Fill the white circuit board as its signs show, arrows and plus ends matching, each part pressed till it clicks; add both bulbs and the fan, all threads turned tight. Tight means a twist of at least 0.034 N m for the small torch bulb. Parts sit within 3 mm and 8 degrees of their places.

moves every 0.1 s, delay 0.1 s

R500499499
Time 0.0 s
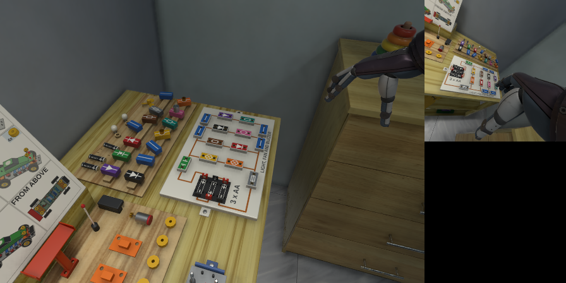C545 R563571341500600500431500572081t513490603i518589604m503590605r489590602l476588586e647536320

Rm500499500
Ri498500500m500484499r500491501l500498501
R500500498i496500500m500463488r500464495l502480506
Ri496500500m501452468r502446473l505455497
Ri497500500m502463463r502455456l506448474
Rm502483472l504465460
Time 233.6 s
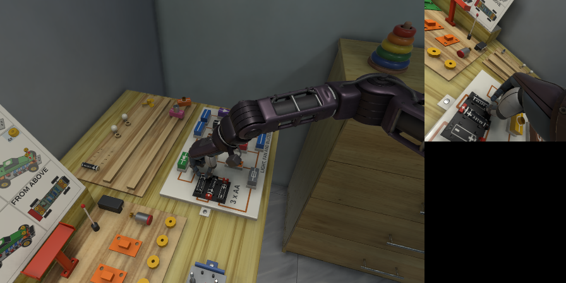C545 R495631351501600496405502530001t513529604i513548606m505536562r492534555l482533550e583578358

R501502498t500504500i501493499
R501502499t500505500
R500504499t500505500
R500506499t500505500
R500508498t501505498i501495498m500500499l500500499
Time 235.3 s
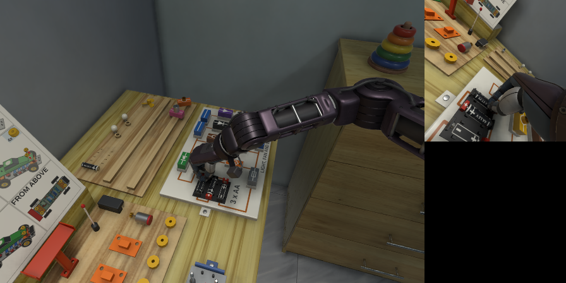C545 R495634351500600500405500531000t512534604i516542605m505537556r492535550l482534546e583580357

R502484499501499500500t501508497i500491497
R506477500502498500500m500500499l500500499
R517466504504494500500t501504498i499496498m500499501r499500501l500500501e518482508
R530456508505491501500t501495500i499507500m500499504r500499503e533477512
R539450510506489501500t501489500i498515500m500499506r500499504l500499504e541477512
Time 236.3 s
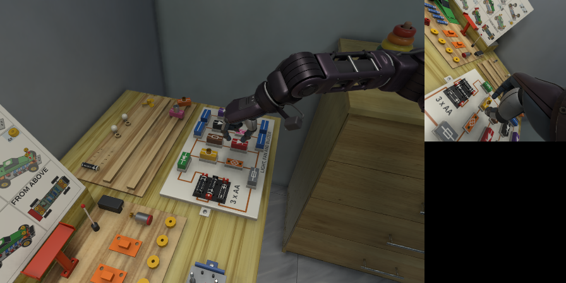C545 R516603357498599513401496510012t513522604i513556605m505536562r492534555l482533549e606567363

hold
hold
R500499499
B501497506
B502491515
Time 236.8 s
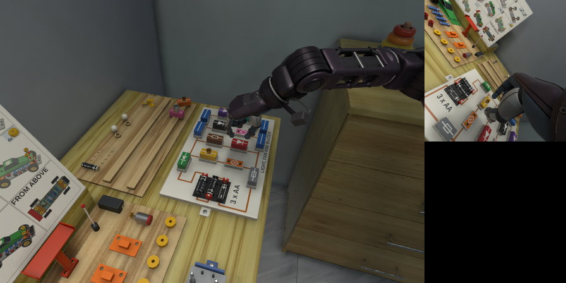C545 R516603357497599512400496509012t513522604i513556605m505536562r492534556l482533550e605567363

B503485527
B505479537
B507474547
B508468557
B509464565
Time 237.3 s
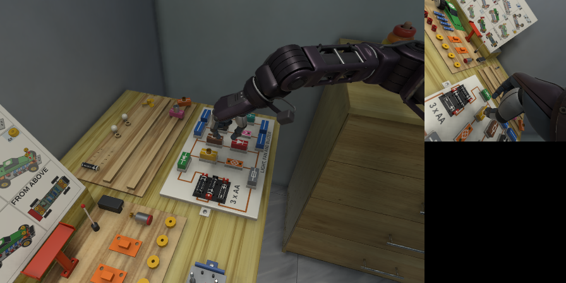C545 R504602355496599512400496497012t513522604i513556605m505536562r492534556l482533550e590567373

B510461571
B512459575
B513457579
B513455583
B512455582
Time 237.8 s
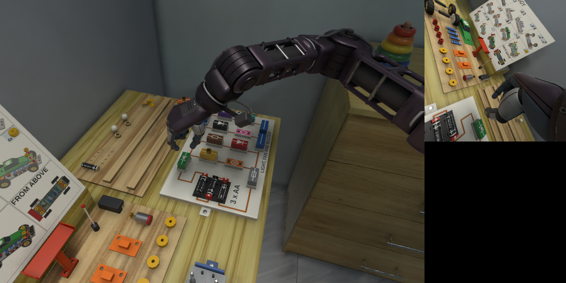C545 R480602344493599511405496470012t513522604i513556605m505536562r492534556l482533550e557567385

B512455581
B512457578
B512459575
B511462570
B509466562
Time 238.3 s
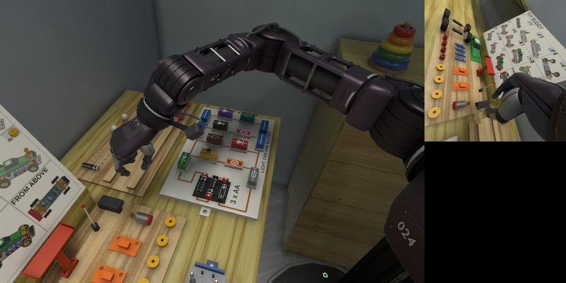C545 R459603327490599508417496444012t513522604i513556605m505536562r492534556l482533550e522567388

B507471552
B506476543
B504481534
B503488523
B501494511
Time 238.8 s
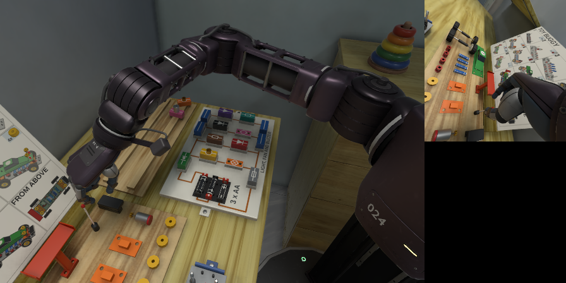C545 R449603315489599506427496431012t513522604i513556605m505536562r492534556l482533550e503567385

hold
hold
hold
hold
hold
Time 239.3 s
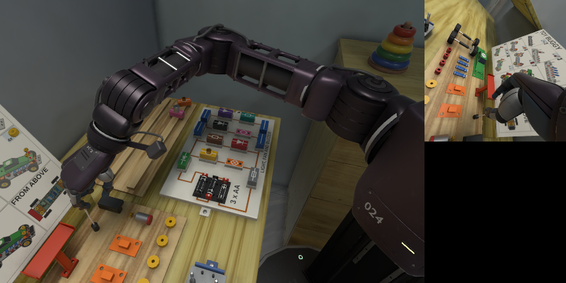C545 R449603314489599506428496431012t513522604i513556605m505536562r492534556l482533550e503567385

hold
hold
R513499507501498501500
R526500516502496502500
R542500526503493504500
